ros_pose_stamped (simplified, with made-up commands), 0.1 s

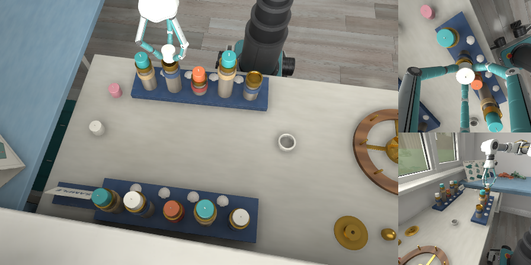R 357 -290 183, 0 0 -100, -51 86 0, 29, tips 0 -19 198, 19 12 199, -18 11 199. Base. Camera 812 -128 779, -38 -8 -92, -14 99 -3
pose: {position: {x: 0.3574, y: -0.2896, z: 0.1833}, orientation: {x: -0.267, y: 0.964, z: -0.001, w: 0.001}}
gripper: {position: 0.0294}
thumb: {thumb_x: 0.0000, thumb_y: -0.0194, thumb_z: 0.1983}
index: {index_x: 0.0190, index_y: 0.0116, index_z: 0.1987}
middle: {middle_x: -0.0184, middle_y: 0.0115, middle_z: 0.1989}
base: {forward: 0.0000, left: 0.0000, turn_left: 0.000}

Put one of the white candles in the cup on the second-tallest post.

pose: {position: {x: 0.3595, y: -0.2904, z: 0.1790}, orientation: {x: -0.268, y: 0.963, z: -0.001, w: 0.001}}
gripper: {position: 0.0143}
thumb: {thumb_x: 0.0000, thumb_y: -0.0009, thumb_z: 0.1923}
index: {index_x: -0.0090, index_y: -0.0035, index_z: 0.1877}
middle: {middle_x: 0.0095, middle_y: -0.0037, middle_z: 0.1869}
